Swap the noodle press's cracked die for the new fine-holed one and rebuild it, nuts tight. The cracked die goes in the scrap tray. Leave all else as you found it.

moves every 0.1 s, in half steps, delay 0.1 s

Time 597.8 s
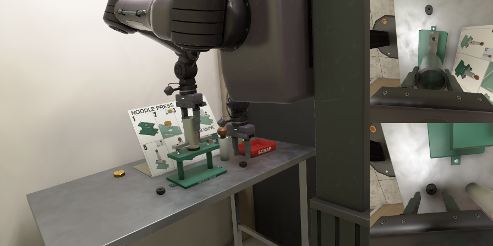C511 R550587517500600500443500582065e615482529 L502551505500600500443500582058e466454444

R495398497e506450500 L419470453e451480443
R475406491498506499500e485448500 L404490449e448488438
R454416486498514499500e456434501 L404496449e454494440
R431444479501522498500e421440499 L406500448e458500439
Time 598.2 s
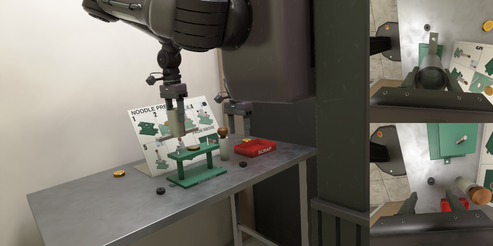C511 R546565516499600500446500584068e613468528 L485546496500600500443500582058e454452429

R413468477501528498500e398454495 L408498448e463500438
R403486474500530500500e392476492 L408496448e469500440
R402496473500532500500e395498488 L411500447e472502441
R404500472500532500500e399512483 L414514450e477510448
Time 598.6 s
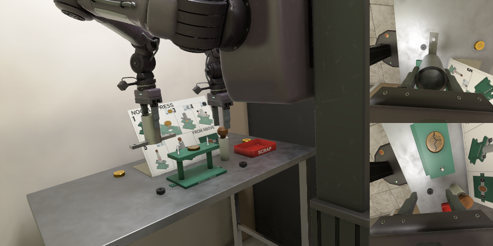C511 R526559511500600500465500594068e590462527 L464547484500600500443500582058e446452414

R406502473499532502500e402504473 L419532455e480520459
R415518477499528502500e409502467 L432554461e483530477
R430536481502522501500e421520470 L444572468e483546487
R463552490501512502500e451536483 L459582476e484558498
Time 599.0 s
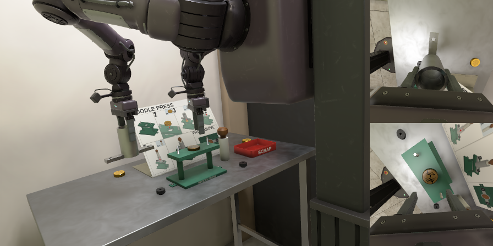C511 R506562506501600500487500599068e570464520 L446557475500600500443500582058e441459406

R492558498499504502500 L470588481e491556510
R506548502 L486586490e494556513
R506532500 L497580495e500560523
R504516499 L502564499
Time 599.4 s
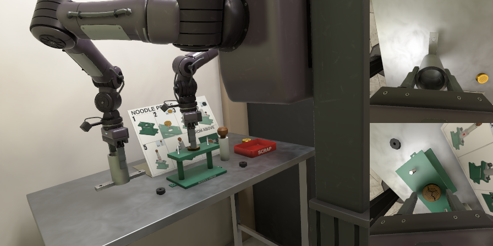C511 R502574505500600500491500600068e567471520 L440578472500600500443500582058e440472408

L504546499
L504528499
R504498499500500500463 L504522499500500500524
L504510501
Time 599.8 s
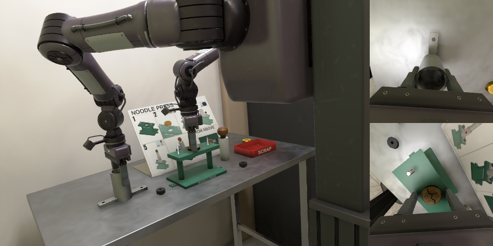C511 R502575505500600500491500600068e567471520 L439589472500600500443500582058e440477410

hold
hold
hold
hold
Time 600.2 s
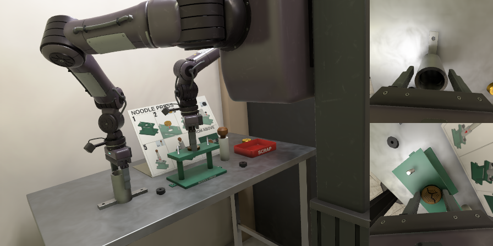C511 R502575505500600500491500600047e567471520 L440590472500600500443500582082e440477411

hold
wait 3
R504498499
R506498500
hold
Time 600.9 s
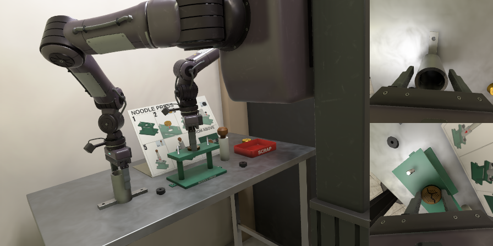C511 R503575505500600500491500600047e567471520 L440590472500600500443500582082e440477410

hold
hold
R506470502
R513442506500498500500
R532430521500494500500
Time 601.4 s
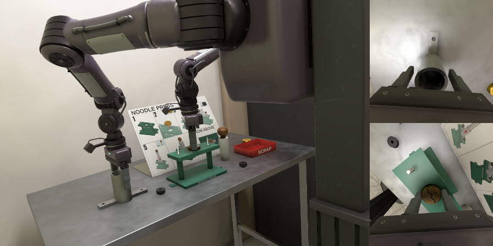C511 R503571506500600500491500600047e569468521 L439590472500600500443500582082e440477410

R552436537500490500500
R569456552499488502500e569470521
R579482561500486500500e577480521
R582496564500484500500e572488515
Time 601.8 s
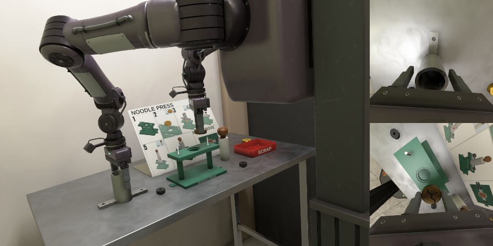C511 R515560515500600500483500598047e586461525 L440590472500600500443500582082e440477410

R580498563500484500500e572490511
R580498563500484500500e573492507
R583498562500484500500
R583498562501484498500
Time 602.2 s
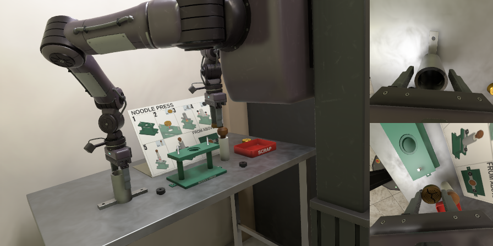C511 R533560530500600500470500595047e603459527 L440590472500600500443500582082e440477410

R583498562502484499500
R580498563502484501500
R578498563500484500500
R581504561500484500500e552518493
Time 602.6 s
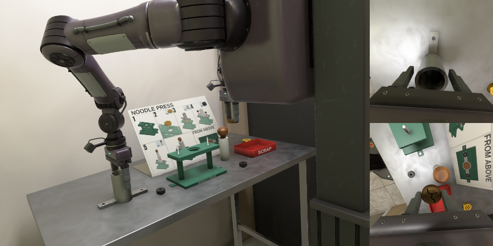C511 R551560544500600500458500591047e618460526 L440590472500600500443500582082e440477410

R577512558500484500500e545520494
R564540546501488498500e525536500
R544568535502492499500e509552506
R524582517502494501500e494554509
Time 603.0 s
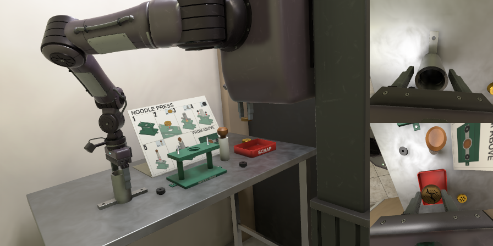C511 R566567556500600500449500586047e627468525 L440590472500600500443500582082e440477410

R507578504
R499558498
R497536495
R499516496
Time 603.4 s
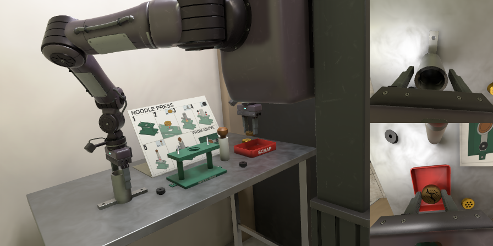C511 R568583558500600500447500585047e624475527 L440590472500600500443500582082e440477410

L501498496
hold
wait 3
R499496498
R497496497
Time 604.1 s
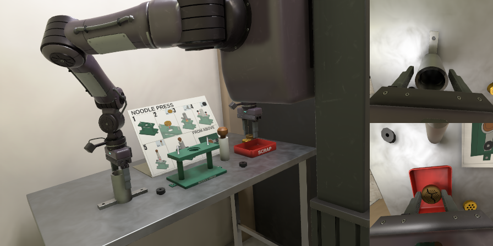C511 R568584558500600500448500585047e624475527 L440590472500600500443500582082e440477410

hold
hold
hold
R501526498
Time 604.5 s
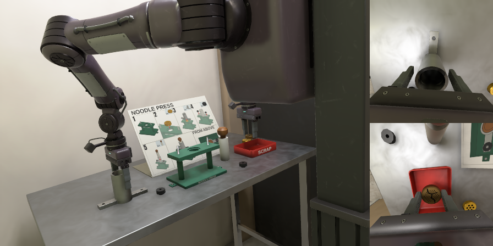C511 R568584558500600500448500585047e624475527 L440590472500600500443500582082e440477410

R500554500
R500560500
R500552500
R501540498
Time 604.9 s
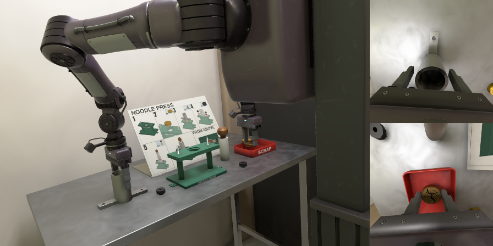C511 R567597558500600500448500585047e619481528 L440590472500600500443500582082e440477410

R501526496500500500513
R501512496
hold
hold
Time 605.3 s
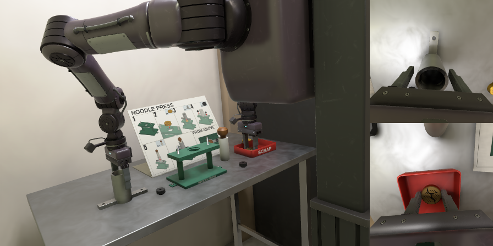C511 R567601558500600500448500585055e618483528 L440590472500600500443500582082e440477410

hold
hold
hold
hold
R501468496
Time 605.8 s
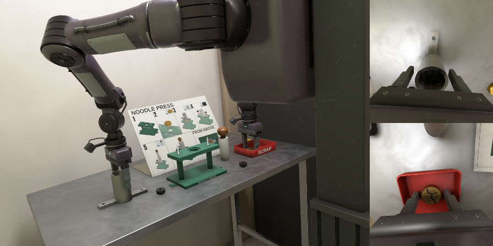C511 R567601558500600500448500585060e618483528 L440590472500600500443500582082e440477410

R499438496e510466501
R496418484
R491406471500498500500 L501494498
R486404461501494498500 L501468498
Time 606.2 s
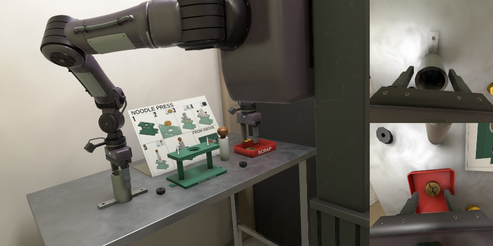C511 R566584555499600500447500585060e624475527 L440590472500600500443500582082e440477410

R483408454501492498500 L501438498
R479412447498492499500 L501414498e499456487
R476422436498492499491 L501400498500500500486
R471442424500490500500e490474499 L490396506500496500500
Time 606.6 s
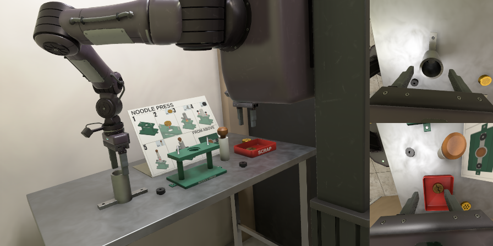C511 R561565543500600500442500581060e628468525 L440572472500600500443500582082e439468405

R468464413500486500500e476480504 L475406516500492500500
R463488405498484499500e464490509 L449432536500486500500
R463510405498486499500 L428462551498482499500
R464532412500488500500 L423484556498480499500
